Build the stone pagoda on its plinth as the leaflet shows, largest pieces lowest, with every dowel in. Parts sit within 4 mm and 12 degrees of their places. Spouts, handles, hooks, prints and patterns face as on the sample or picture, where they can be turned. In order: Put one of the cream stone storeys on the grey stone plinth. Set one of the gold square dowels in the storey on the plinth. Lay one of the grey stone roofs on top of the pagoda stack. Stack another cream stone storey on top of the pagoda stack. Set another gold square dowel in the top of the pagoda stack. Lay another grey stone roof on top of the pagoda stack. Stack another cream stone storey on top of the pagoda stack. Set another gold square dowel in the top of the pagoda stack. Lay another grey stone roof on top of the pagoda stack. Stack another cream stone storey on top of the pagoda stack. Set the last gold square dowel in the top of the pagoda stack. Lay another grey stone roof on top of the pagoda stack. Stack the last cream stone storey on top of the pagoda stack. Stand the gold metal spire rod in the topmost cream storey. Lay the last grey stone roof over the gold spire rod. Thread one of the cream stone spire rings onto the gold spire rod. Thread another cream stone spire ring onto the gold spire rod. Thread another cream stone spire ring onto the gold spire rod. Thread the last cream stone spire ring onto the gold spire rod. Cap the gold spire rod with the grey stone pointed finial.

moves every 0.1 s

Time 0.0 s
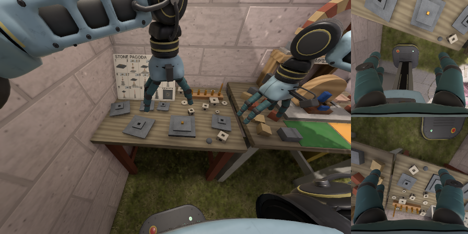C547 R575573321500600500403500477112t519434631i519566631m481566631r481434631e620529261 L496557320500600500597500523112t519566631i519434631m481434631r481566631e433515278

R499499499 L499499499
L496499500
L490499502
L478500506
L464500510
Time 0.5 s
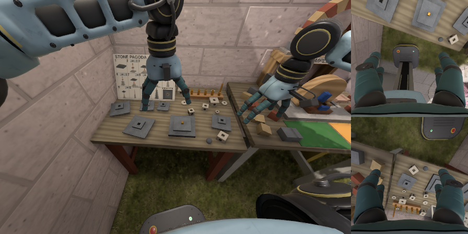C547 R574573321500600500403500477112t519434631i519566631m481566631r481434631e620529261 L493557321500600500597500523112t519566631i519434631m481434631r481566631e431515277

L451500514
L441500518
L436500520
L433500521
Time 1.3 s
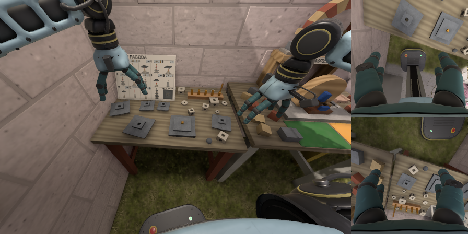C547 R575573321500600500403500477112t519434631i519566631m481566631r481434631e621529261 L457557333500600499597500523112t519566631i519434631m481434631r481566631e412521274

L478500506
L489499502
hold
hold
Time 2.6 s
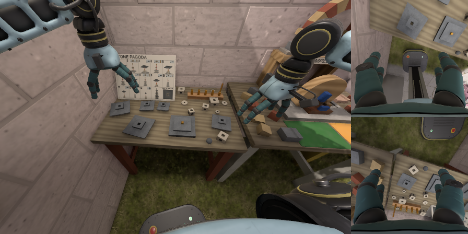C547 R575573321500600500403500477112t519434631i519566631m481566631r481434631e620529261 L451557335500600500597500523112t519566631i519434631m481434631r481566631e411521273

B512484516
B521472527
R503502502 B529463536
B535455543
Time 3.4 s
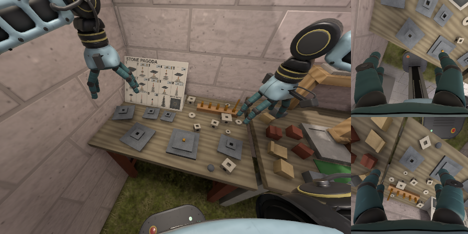C547 R575573321500600500403500477112t519434631i519566631m481566631r481434631e620529261 L451557335500600500597501523112t519566631i519434631m481434631r481566631e410521273

B531461539
B524469530
B516479520
B507490509
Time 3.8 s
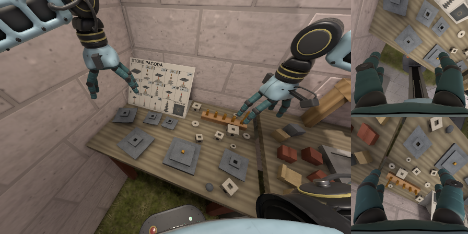C548 R574573320500600499403500477112t519434631i519566631m481566631r481434631e620529259 L451557335500600499597501523112t519566631i519434631m481434631r481566631e409521271

hold
hold
hold
hold
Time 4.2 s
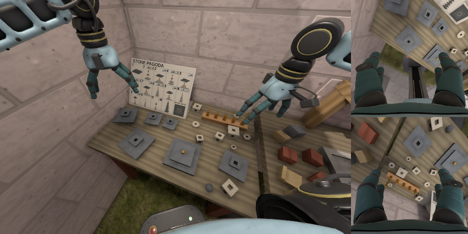C547 R575573321500600500403500477112t519434631i519566631m481566631r481434631e621529261 L451557335500600500597500523112t519566631i519434631m481434631r481566631e411521273

L501501501
hold
hold
hold
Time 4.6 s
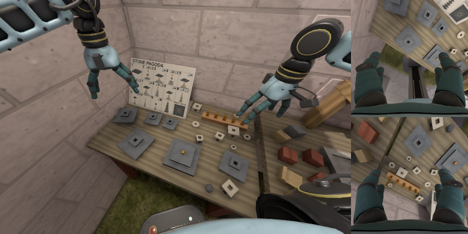C547 R575573321500600500403500477112t519434631i519566631m481566631r481434631e620529261 L451557335500600500597500523112t519566631i519434631m481434631r481566631e410521273

hold
hold
R500504501500502500500t500511500i500490500m500490500r500510500 L499505498500498500500t500489500i500511500m500511500r500489500
R501510505500504500500t500512500i500488500m500488500r500512500 L499512497500495500500t500488500i500512500m500512500r500488500
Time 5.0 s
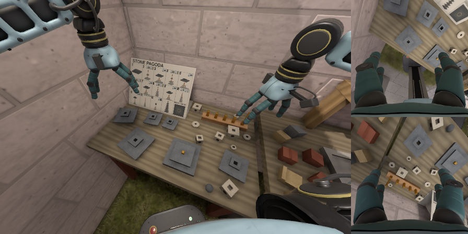C547 R575573321500600500403500477112t519436631i519564631m481564631r481436631e620529261 L451557335500600500597500523112t519564631i519436631m481436631r481564631e410521273

R503521511500509500500t500511500i500489500m500489500r500511500 L499526496500490500500t500489500i500511500m500511500r500489500
R505532518500513500500t500510499i500490499m500490499r500510499 L499539496500485500500t500489499i500510499m500510499r500489499
R506544524500517500500t500511500i500489500m500489500r500511500 L498551495500481500500t500489500i500511500m500511500r500489500
R507551529501520500500t500510500i500489500m500489500r500511500 L498558495500478499500t500489500i500511500m500511500r500489500
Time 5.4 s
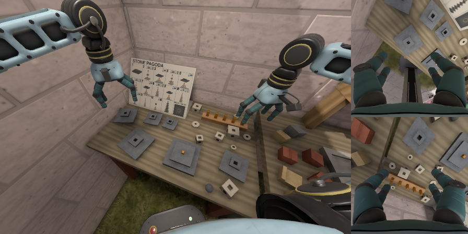C547 R576582326500600499401500489082t519452631i519550631m481550631r481450631e620531264 L451568334499600500593501537082t519548631i519450631m481450631r481550631e407525273

R507553530501522500500t500503500i500494500m500494500r500506500 L498561494500477499500t500497500i500505500m500505500r500495500
R507551528501523499500t500511499i500483499m500483499r500517499 L499561493500476499500t500489500i500517500m500517500r500483500
R507546525501523499500t500503500i500496500m500496500r500504500 L499557493501476500500t500497500i500504500m500504500r500496500e492516501
R506541521502523499500t500512499i500484498m500484498r500516498 L499552494501476500500t500488499i500516499m500516499r500484499
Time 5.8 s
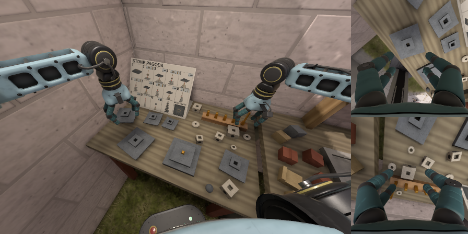C547 R579597335500600499401500511062t519460631i519539631m481539631r481461631e619533272 L451586333500600499582500557062t519539631i519461632m481461632r481539632e403531273

R505535518502519500500t500496500i500505500m500505500r500495500 L499546495501477500500t500503500i500496500m500496500r500504500
R504532516502514500500 L499540495500478499500
R503533516 L499536496500482500500r500508500
R503536515 L499534496500486500500
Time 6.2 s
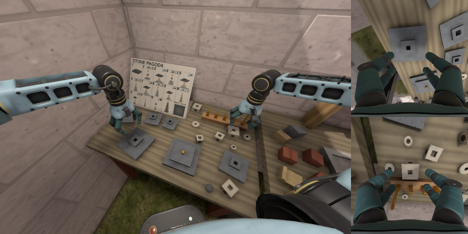C547 R581611342500600500405500532065t519459631i519540631m481540631r481460631e616533278 L451602331500600500563500578063t519540631i519461632m481461632r481539631e401536273

R502533511 L499538496
R501525506 L499541496
R500514502 L499537497
L499528498
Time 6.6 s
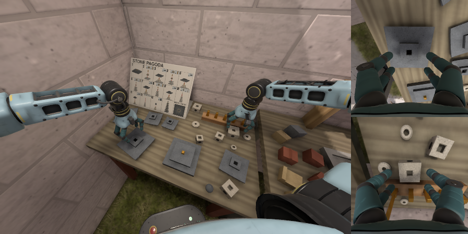C547 R581620345500600500405500532067t519458631i519541631m481541631r481459631e613533282 L450615330500600500557501582065t519541631i519459632m481459632r481541631e401541275

L499516498
hold
R500499498500500500500
hold
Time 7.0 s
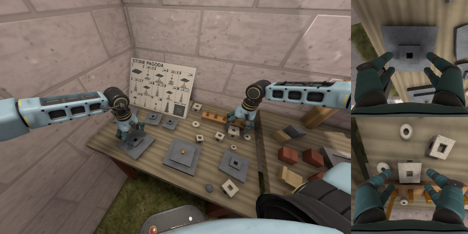C547 R581621345500600500405500532067t519458631i519542631m481542631r481458631e613534283 L450619330500600500557500582066t519541631i519459632m481459632r481541631e401543275

hold
R499499499
R499500499
R499507499
R499515499
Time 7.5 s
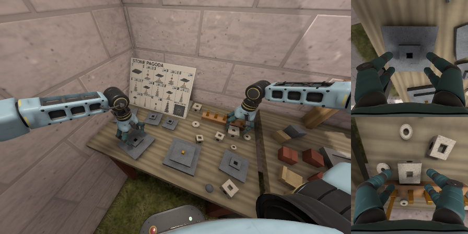C547 R581622345500600500405500532068t519458631i519542631m481542631r481458631e613534283 L450619330500600500557500582066t519541631i519459632m481459632r481541631e401543275

R499522499
R499525500t500505500i500495500m500495500r500505500
R500521499
R500515499t500505500
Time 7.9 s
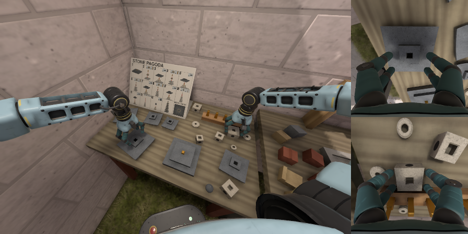C547 R581629345500600500405500532060t519462631i519538631m481538631r481462631e612535286 L450619330500600500557500582066t519541631i519459632m481459632r481541631e401543275

Rt500505500i500495500m500495500r500505500
Rt500505500i500495500m500495500r500505500
R499500499t500505500i500495500m500495500r500505500
Ri500494499m500494499r500506499
Rt500511498i500482497m500482497r500517497
Rt500519496i500472493m500472493r500528493
Rt500521495i500469491m500469491r500531491
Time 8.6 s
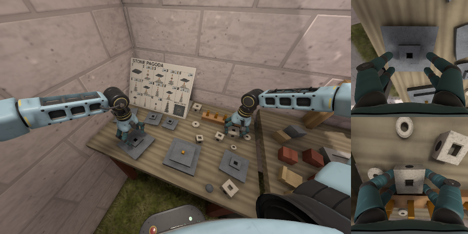C547 R581631345500600500405500532052t519466631i519534631m481534631r481466631e611535287 L450619330500600500557500582066t519541631i519459632m481459632r481541631e401543275

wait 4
R499498498
hold
hold
hold
R499492498
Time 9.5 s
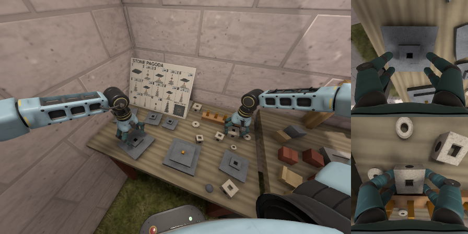C547 R581631345500600500405500532052t519466631i519534631m481534631r481466631e611535286 L450619330500600500557500582066t519541631i519459632m481459632r481541631e401543275

R499483498
R495467497e503490491
R489454494e503486488
R475446488500501500500
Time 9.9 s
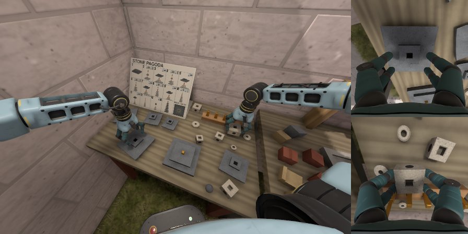C547 R579621344500600500405500532052t519466631i519534631m481534631r481466631e613533283 L450619330500600500557500582066t519541631i519459632m481459632r481541631e401543275

R462448481
R449458475
R441469471500501500500
R435480468
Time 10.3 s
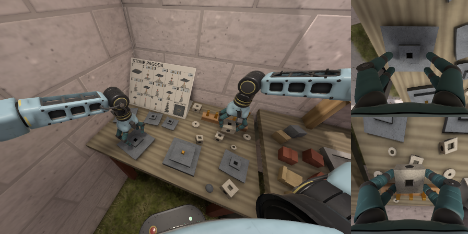C547 R563608337500600501406500534052t519466631i519534631m481534631r481466631e611526282 L450619330500600500557500582066t519541631i519459632m481459632r481541631e401543275

R432487467499502501500
R431492466
R430494466
R430496466499501501500e460485527
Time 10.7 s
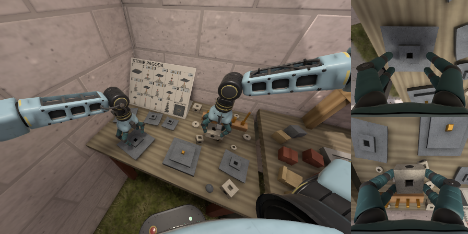C547 R542605327501600500406500535052t519466630i519534631m481534631r481466631e601518288 L450619330500600500557500582066t519541631i519459632m481459632r481541631e402543275

R430498466e462497531
R431503466500501501500e461507535
R433510467e458513537
R442522472500501502500e457518535
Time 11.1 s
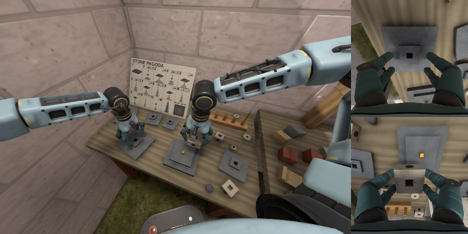C547 R520607317501600501407501536052t519466630i519534631m481534631r481466631e588517298 L450619330500600500557500582066t519541631i519459632m481459632r481541631e402543275

R454532477e461522531
R471533485e474525524
R485528491e486523517
R494517495e495517510
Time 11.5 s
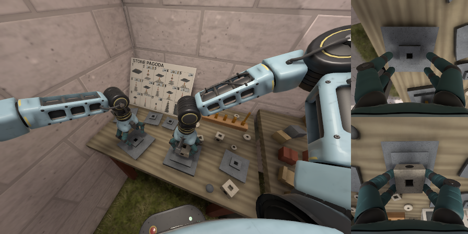C547 R511617313500600500407500537052t519466630i519534631m481534631r481466631e578524307 L451619330500600500557500582066t519541631i519459632m481459632r481541631e402543275

R498508497
hold
hold
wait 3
R501499499
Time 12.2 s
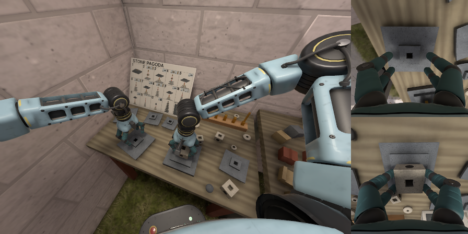C547 R511618312499600500407499537052t519466630i519534631m481534631r481466631e578526308 L450619330500600500557500582066t519541631i519459632m481459632r481541631e402543275

hold
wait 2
R501501500
R501504501
R501507500
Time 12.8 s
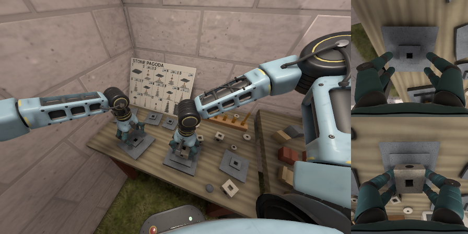C547 R511619313499600500407499537052t519466630i519534631m481534631r481466631e578526308 L450619330500600500557500582066t519541631i519459632m481459632r481541631e402543275

R500509500e497508504
R500510499e498509504
R500510499e498512505
hold
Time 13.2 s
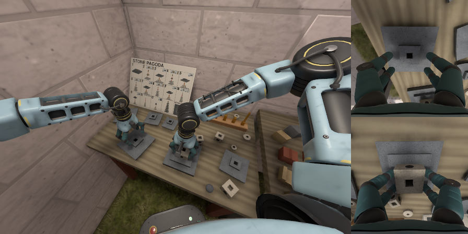C547 R511623313500600500407500537052t519466630i519534631m481534631r481466631e577529309 L450619330500600500557500582066t519541631i519459632m481459632r481541631e402543275

R500503499
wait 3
R501500499t500510498i500484497m500484497r500516497
Rt500499500i500499500m500499500r500499500
Rt500498500i500502500m500502500r500498500
Rt500496500i500504500m500504500r500496500
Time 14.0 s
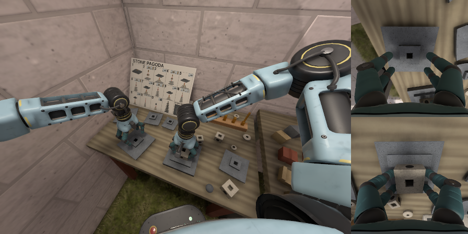C547 R511624313499600500407499537055t519465630i519536631m481536631r481465631e577530310 L450619330500600500557500582066t519541631i519459632m481459632r481541631e402543275

Rt500494500i500506500m500506500r500494500
hold
Ri500503500m500503500
hold
